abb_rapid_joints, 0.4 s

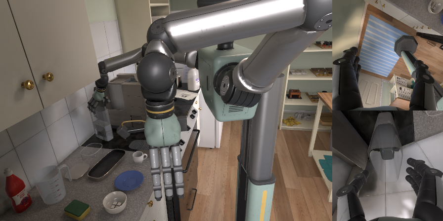R joints 102 37 -126 53 -59 2 60, 732 -514 237, 33 -29 -90, 66 75 0, 88, tips 0 -54 145, 23 52 147, 0 52 147, -23 52 147. L joints 16 134 -9 122 -72 41 -151, 326 463 446, 0 0 -100, 0 -100 0, 126, tips 0 76 145, 23 -74 147, 0 -74 147, -23 -74 147. Torso joints 931. Base. Camera 326 895 790, -2 -91 -41, -99 6 -9
T_ROB_R: MoveAbsJ [101.7,37.3,-125.6,52.7,-59.0,1.5,60.4], vmax, fine, tool0;
T_ROB_R: g_MoveTo 87.9;
T_ROB_R: Set_thumb [0.0,-53.8,144.9];
T_ROB_R: Set_index [23.0,51.9,147.1];
T_ROB_R: Set_middle [0.0,51.8,146.8];
T_ROB_R: Set_ring [-23.0,51.8,146.6];
T_ROB_L: MoveAbsJ [15.6,134.3,-9.4,122.3,-72.4,41.0,-151.3], vmax, fine, tool0;
T_ROB_L: g_MoveTo 126.1;
T_ROB_L: Set_thumb [0.0,75.7,144.9];
T_ROB_L: Set_index [23.0,-74.1,146.5];
T_ROB_L: Set_middle [0.0,-74.1,146.5];
T_ROB_L: Set_ring [-23.0,-74.1,146.5];
Set_torso [931.3];
Set_base [0.0,0.0,0.0];

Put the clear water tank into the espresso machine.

T_ROB_R: MoveAbsJ [99.4,36.6,-125.5,50.5,-57.2,1.7,60.0], vmax, fine, tool0;
T_ROB_R: g_MoveTo 88.4;
T_ROB_R: Set_thumb [0.0,-54.2,144.7];
T_ROB_R: Set_index [23.0,52.2,147.3];
T_ROB_R: Set_middle [0.0,52.5,146.9];
T_ROB_R: Set_ring [-23.0,51.5,146.4];
Set_base [-0.1,-0.1,0.0];
